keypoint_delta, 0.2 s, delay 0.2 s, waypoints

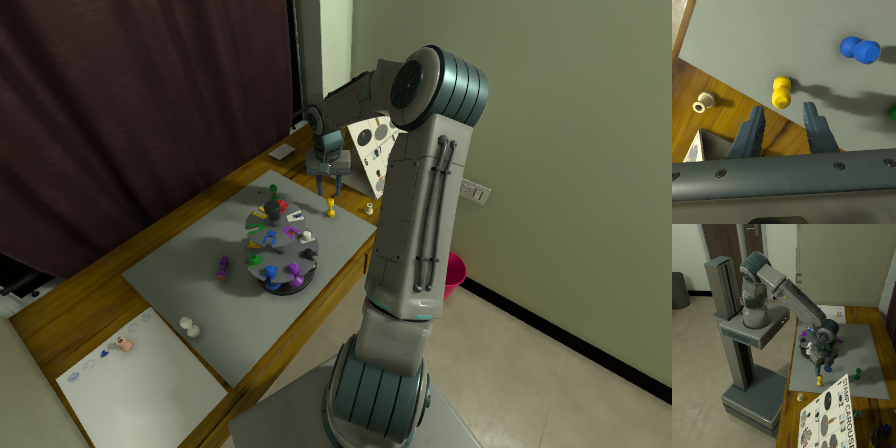R -19 593 644, 0 100 -1, -100 0 0, 38. Base. Camera 696, 0 75 66, 100 0 0

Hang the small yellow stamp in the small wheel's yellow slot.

R502530498 B500500500
